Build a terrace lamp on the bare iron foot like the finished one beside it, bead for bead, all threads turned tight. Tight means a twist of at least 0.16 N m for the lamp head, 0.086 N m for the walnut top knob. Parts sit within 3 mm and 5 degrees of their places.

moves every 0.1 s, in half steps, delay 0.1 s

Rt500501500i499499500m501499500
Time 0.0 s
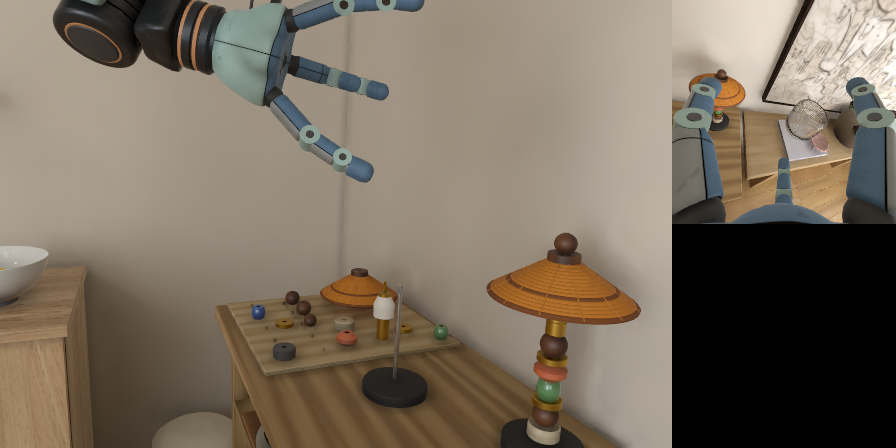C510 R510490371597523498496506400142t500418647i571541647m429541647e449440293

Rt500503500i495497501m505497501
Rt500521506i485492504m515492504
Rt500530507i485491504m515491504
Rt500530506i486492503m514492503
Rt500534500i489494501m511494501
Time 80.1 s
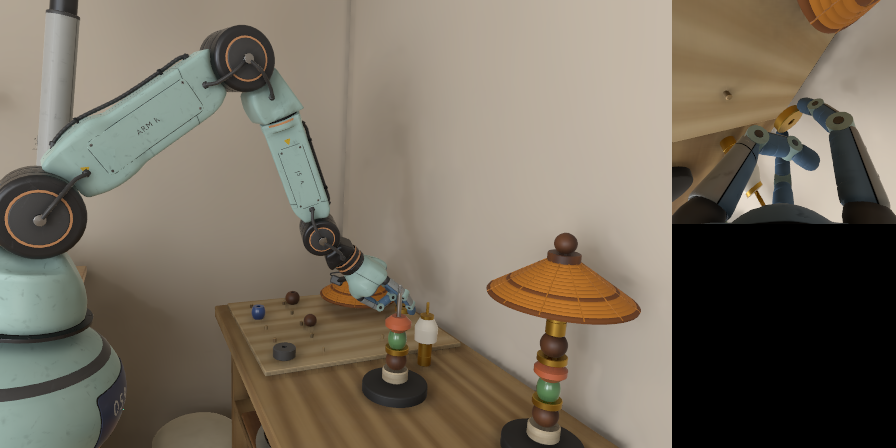C510 R537588506569568524564426522040t500528602i526512652m475512652e455469465

R487436425498522500500
R484436423498522500500
R482436423500522500500
R482436423500522500500
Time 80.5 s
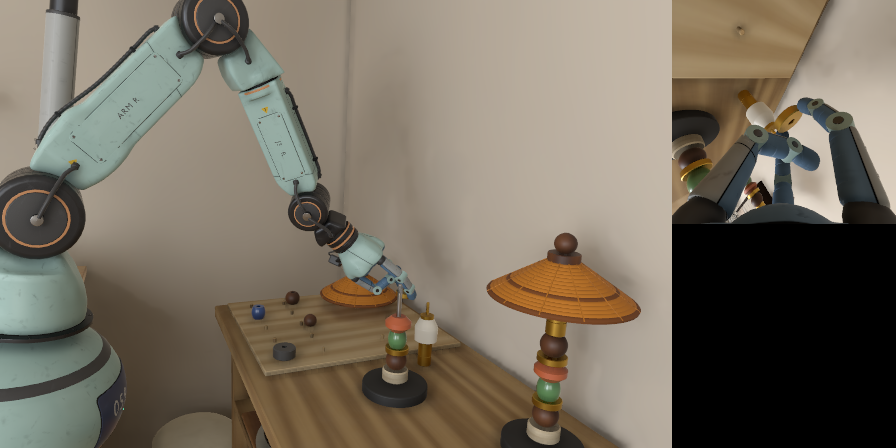C510 R534574489572568513567426511040t500528602i526512652m475512652e445458456

R481436425498522500500
R479436425498522500500
R477440425500520500500
R478458423500516500500
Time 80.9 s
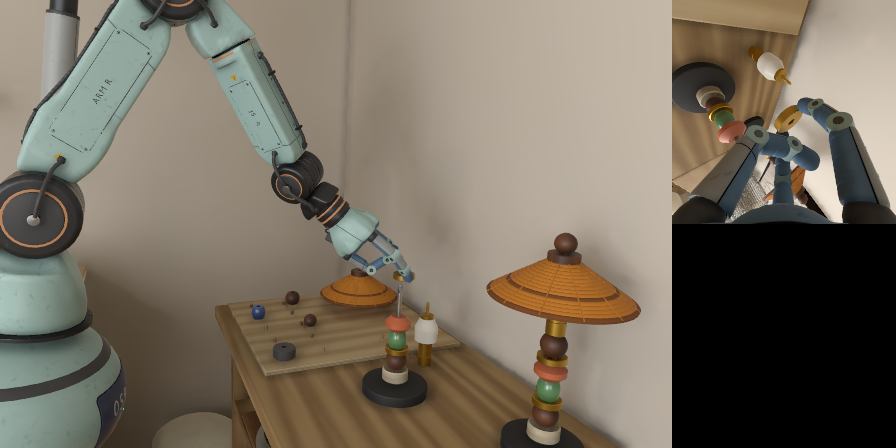C510 R530562475574568503568426502040t500528602i526512652m475512652e436450450

R483478425
R488492439498504500500
R491498457
R495500480
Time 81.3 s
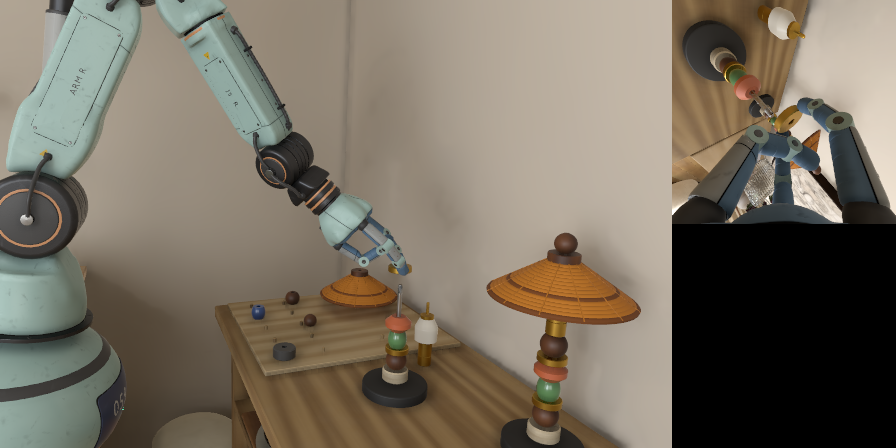C510 R526555458574568497568426497040t500528602i526512652m475512652e427445442

hold
R500500500
hold
hold
hold
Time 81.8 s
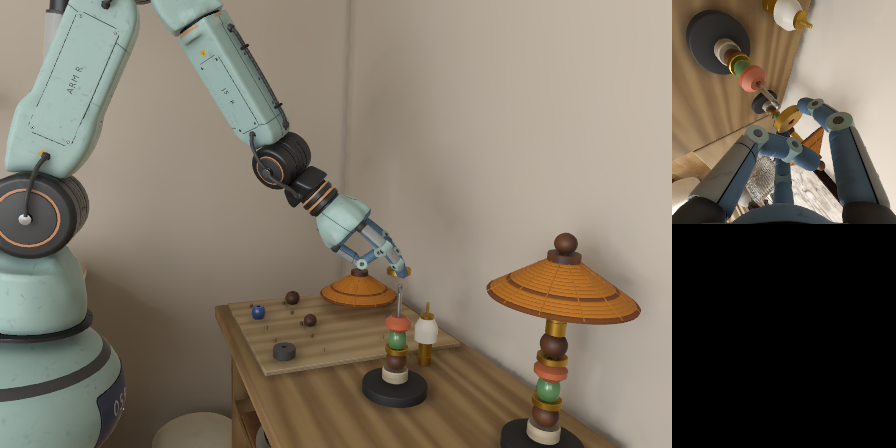C510 R525555456573568497568426497040t500528602i526512652m475512652e427445442

R500500500
hold
hold
R504512500504500502500
R508524499506500506500
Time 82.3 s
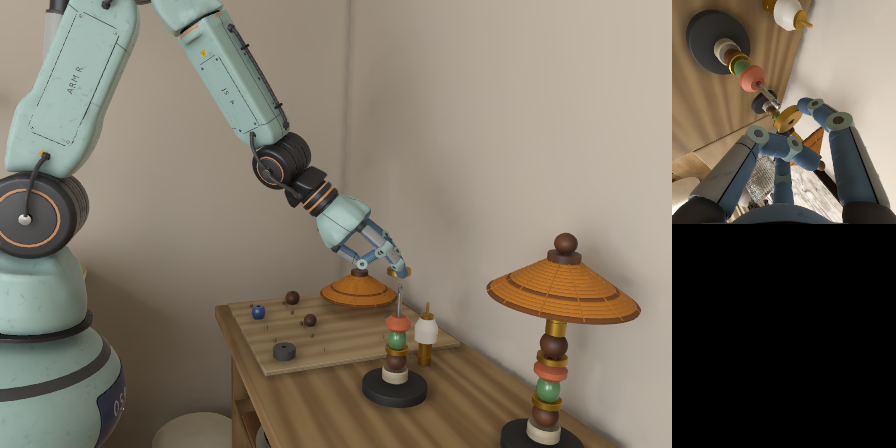C510 R525556456573568497568427496040t500528602i526512652m475512652e428446442

R506526500
R500522500
R498522500
R500530500
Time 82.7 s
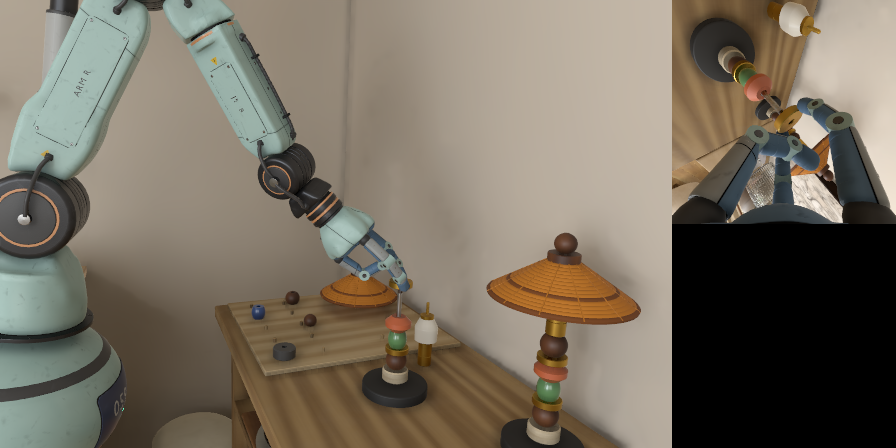C510 R526562456572570499570428495040t500528602i526512652m475512652e432448443

R500538500
R500544500
R500542500
R500534500
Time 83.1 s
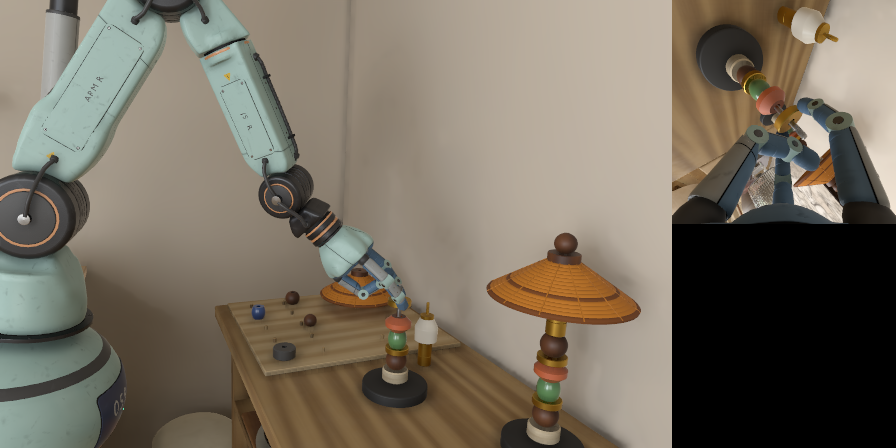C510 R526571456572570499570428495040t500528602i526512652m475512652e440452445

R498518500
hold
hold
hold
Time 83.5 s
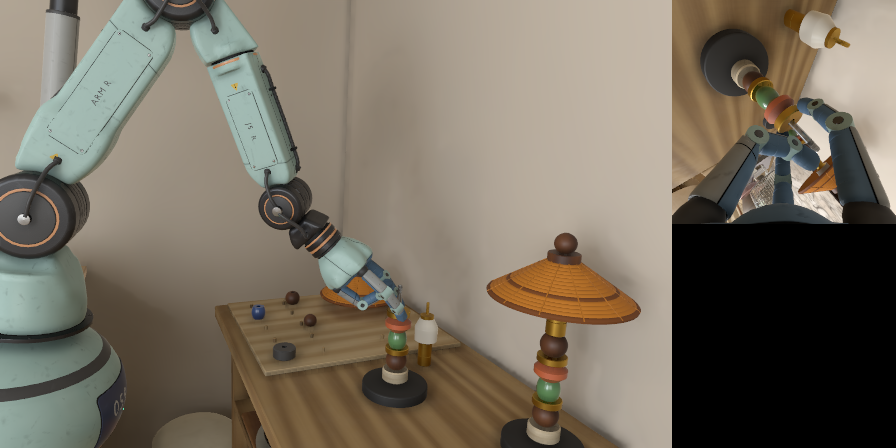C510 R526573456572570499570428495040t500528602i525512652m475512652e442453446

Ri507504499m493504499
Ri505504499m495504499
Ri505504499m495504499
Ri505504498m495504498
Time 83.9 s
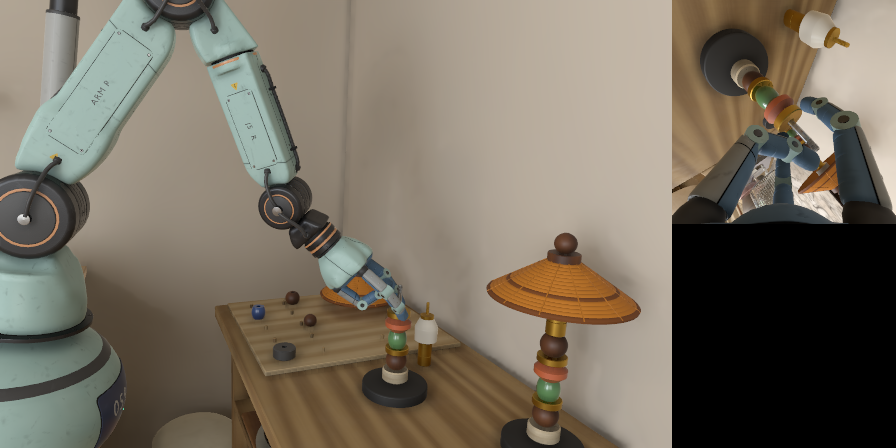C510 R526573456572570499569428495046t500528602i529514651m471515651e442453446

Ri505504498m495504498
Ri505504498m495504498
Ri503503498m498502498
Ri501502498
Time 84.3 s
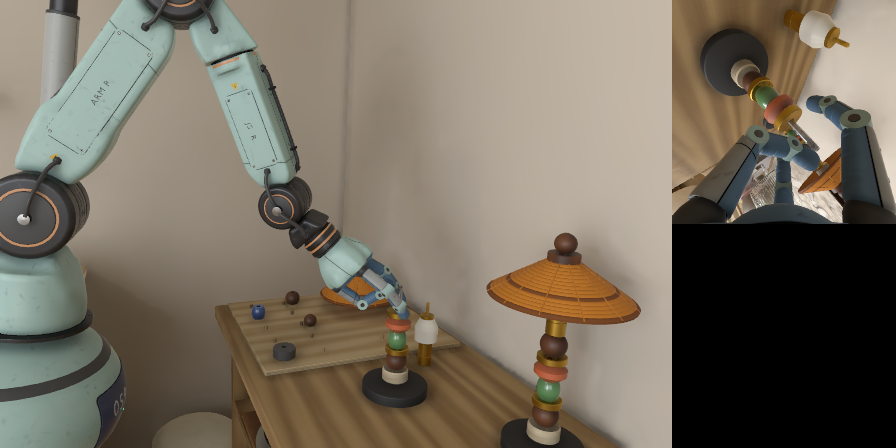C510 R526573456572570499569428495055t500528602i535519649m466519648e442453446

Rm500500498
hold
Ri500500499m500501499
hold
R498498500
R484482501
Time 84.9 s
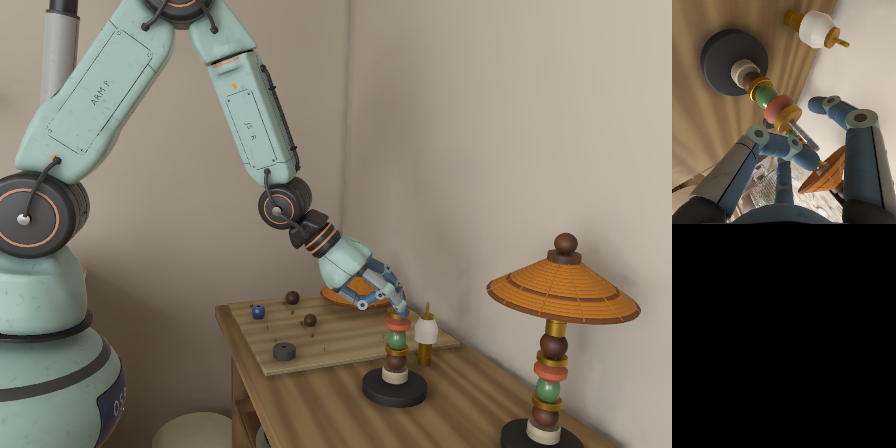C510 R526573456572570499569428495055t500528602i534520647m466520647e442453446

R466466506500498500500
R448470532500492500500
R442486560500484500500
R448506580498476500500
